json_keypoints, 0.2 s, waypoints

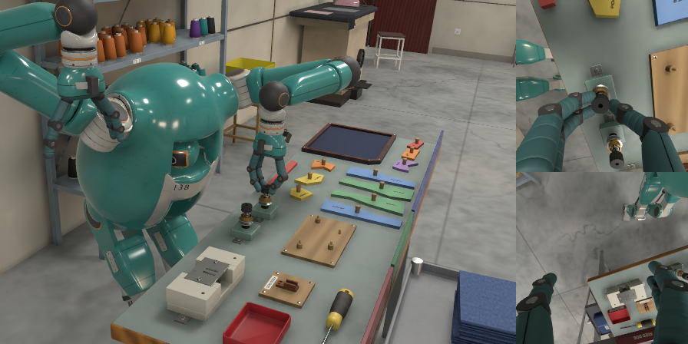R 285 -419 1127, 0 0 -100, 0 100 0, 126, tips 0 -75 146, 12 74 147, -12 74 147. L 380 28 929, 0 -1 -100, 100 1 0, 16, tips 0 17 145, 12 -17 147, -12 -16 147. Base. Camera 1158 -962 1495, -58 71 -39, 76 65 6
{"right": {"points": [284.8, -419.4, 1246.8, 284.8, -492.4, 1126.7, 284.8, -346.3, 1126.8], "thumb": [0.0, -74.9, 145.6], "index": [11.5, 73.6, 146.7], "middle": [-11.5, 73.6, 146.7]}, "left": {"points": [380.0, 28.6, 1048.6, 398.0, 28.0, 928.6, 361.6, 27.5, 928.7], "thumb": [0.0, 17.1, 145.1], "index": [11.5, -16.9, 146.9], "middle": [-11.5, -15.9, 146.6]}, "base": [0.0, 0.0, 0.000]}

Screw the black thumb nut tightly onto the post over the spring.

{"right": {"points": [285.2, -419.2, 1246.4, 285.1, -492.2, 1126.4, 285.1, -346.1, 1126.4]}, "left": {"points": [379.3, 29.1, 1048.4, 386.5, 19.4, 928.5, 373.0, 36.1, 928.3], "thumb": [0.0, 5.6, 140.6], "index": [11.5, -6.3, 142.8], "middle": [-11.5, -5.8, 142.6]}, "base": [0.0, 0.1, 0.000]}
